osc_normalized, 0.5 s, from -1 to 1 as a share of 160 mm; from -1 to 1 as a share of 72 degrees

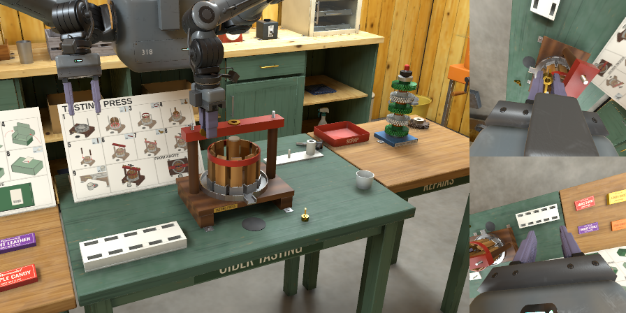R 507 -299 1150, 34 -1 -94, 0 -100 1, 47. L 497 2 1050, 1 0 -100, -98 -20 -1, 20. Base. Camera 1601 -339 1518, -85 32 -42, 35 94 1

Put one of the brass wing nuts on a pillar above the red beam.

[0.000, 0.000, 0.000, 0.000, 0.000, 0.000, 0.00, -0.373, -0.153, 0.151, -0.002, 0.001, 0.016, 1.00, 0.000, 0.000, 0.000]
